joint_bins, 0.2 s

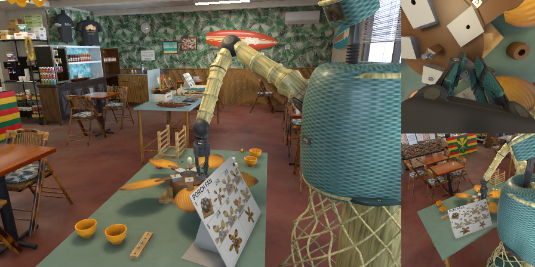R joints 137 45 5 125 -84 -35 141, 548 -391 894, 0 0 -100, -100 -2 0, 22. Torso joints 722. Base. Camera 752 985 1491, -14 -95 -27, -99 15 -2

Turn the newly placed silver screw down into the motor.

125 133 134 125 130 121 47 51 128 128 128 128
